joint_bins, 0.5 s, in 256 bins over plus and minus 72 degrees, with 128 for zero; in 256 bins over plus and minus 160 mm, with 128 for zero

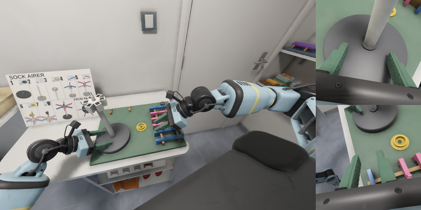R joints 101 70 -86 132 -91 38 -10, 422 -152 157, 27 70 -66, 93 -37 0, 30. L joints 54 30 -34 101 -105 64 -39, 529 78 60, 24 -78 -58, -96 -29 0, 70. Torso joints 431. Base. Head -26 43. Camera 175 -36 527, 66 -32 -68, -43 -90 0

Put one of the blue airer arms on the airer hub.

109 142 126 121 162 119 66 69 128 128 128 128 128 128 128 162 128 128 128 128 128 128
